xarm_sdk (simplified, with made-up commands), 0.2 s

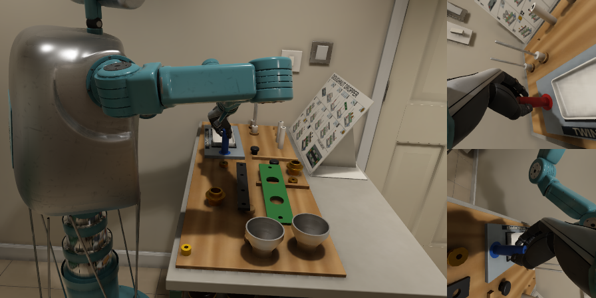R 470 -7 96, 48 8 -88, -17 99 0, 17, tips 15 29 124, 21 62 126, 4 61 125. L 590 210 96, 0 45 -89, -100 -2 -1, 16, tips 17 -30 124, 23 -61 125, 4 -62 125. Base. Camera -124 -943 532, 49 77 -41, 86 -51 7
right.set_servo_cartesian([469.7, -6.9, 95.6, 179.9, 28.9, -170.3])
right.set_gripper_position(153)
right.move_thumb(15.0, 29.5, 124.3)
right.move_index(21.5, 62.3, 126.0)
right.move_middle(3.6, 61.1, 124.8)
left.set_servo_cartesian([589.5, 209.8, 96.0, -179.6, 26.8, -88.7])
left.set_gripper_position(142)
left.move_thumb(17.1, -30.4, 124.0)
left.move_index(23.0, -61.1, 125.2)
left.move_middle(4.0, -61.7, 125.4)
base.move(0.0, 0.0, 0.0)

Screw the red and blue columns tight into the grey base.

right.set_servo_cartesian([469.7, -7.0, 95.6, 180.0, 29.0, -170.2])
right.set_gripper_position(21)
right.move_thumb(18.2, 55.5, 115.0)
right.move_index(20.0, 41.7, 118.1)
right.move_middle(4.2, 53.7, 121.4)
left.set_servo_cartesian([590.1, 210.7, 95.9, -179.6, 26.8, -91.2])
left.set_gripper_position(12)
left.move_thumb(9.5, -54.3, 115.0)
left.move_index(20.9, -46.2, 119.9)
left.move_middle(4.7, -52.8, 121.1)
base.move(-0.1, 0.0, 0.0)
